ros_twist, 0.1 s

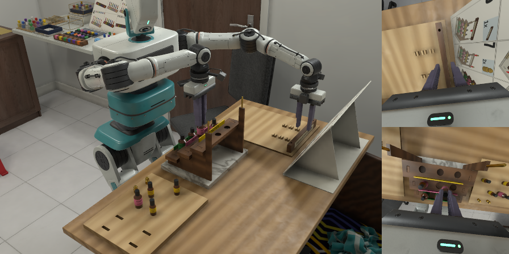R 402 -38 195, 0 -1 -100, 8 -100 1, 15. L 619 367 72, 0 0 -100, 100 7 0, 36. Base. Camera 1242 -1005 922, -58 64 -51, 75 66 -3

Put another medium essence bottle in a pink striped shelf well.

right_twist: {linear: {x: -0.005, y: 0.075, z: -0.041}, angular: {x: 0.00, y: 0.00, z: 0.00}}
right_gripper: {position: 0.000}
left_twist: {linear: {x: 0.000, y: 0.000, z: 0.000}, angular: {x: 0.00, y: 0.00, z: 0.00}}
left_gripper: {position: 0.036}
cmd_vel: {linear: {x: 0.000, y: 0.000}, angular: {z: 0.00}}
